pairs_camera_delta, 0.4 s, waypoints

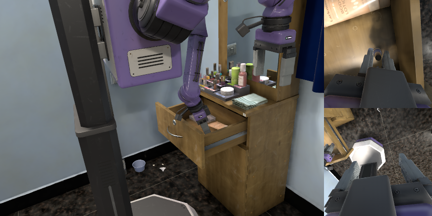R 297 -88 704, 9 90 42, 32 37 -87, 94. L 200 103 1153, 43 81 41, 10 41 -91, 24. Base. Camera 1159, -9 -91 -41

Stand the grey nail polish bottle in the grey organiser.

R: position x=+0 y=+0 z=+0 | L: position x=+0 y=+2 z=+1 rotation rx=-0.3 ry=+0.2 rz=-0.4 grip=-24 | base forward=+0 left=+0 turn_left=+0.0
